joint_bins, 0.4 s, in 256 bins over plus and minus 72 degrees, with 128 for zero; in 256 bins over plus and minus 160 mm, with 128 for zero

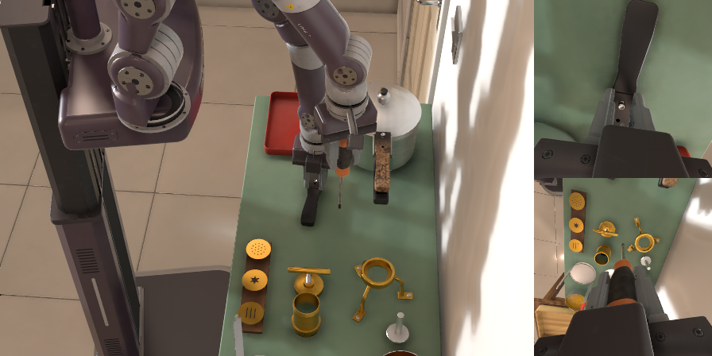R joints 18 9 31 105 0 36 -120, 383 -297 378, 0 0 -100, 98 20 0, 30. L joints -38 79 19 70 0 11 -68, 372 -55 31, 0 0 -100, -96 28 0, 22. Torso joints 970. Base. Camera 185 -1315 1534, 4 65 -76, 100 -9 -2

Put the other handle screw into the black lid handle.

128 128 128 128 128 128 128 56 128 115 130 139 128 128 128 59 128 128 128 128
